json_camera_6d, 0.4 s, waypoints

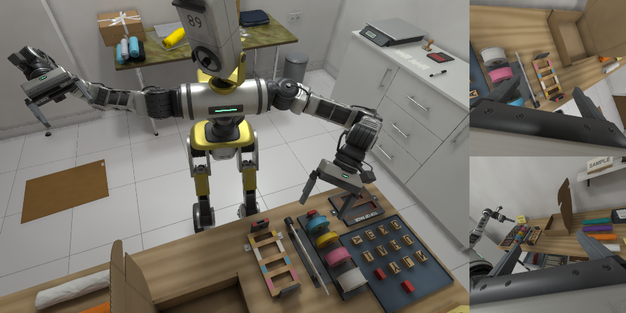R -441 -123 666, 66 71 -23, -74 58 -35, 110. L 237 138 682, -39 89 23, -92 -39 -6, 104. Base. Camera 854, 1 -66 -75
{"right": {"position": [-0.441, -0.123, 0.666], "rotation": [0.120, -0.399, -0.909, -0.738, 0.577, -0.351], "gripper": 0.110}, "left": {"position": [0.237, 0.138, 0.682], "rotation": [-0.032, 0.238, -0.971, -0.920, -0.387, -0.064], "gripper": 0.104}, "base": [0.000, 0.000, 0.000]}

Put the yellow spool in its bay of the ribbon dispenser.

{"right": {"position": [-0.442, -0.124, 0.666], "rotation": [0.120, -0.399, -0.909, -0.738, 0.577, -0.351], "gripper": 0.110}, "left": {"position": [0.277, 0.178, 0.728], "rotation": [0.175, 0.414, -0.893, -0.981, -0.007, -0.196], "gripper": 0.101}, "base": [0.000, 0.000, 0.000]}
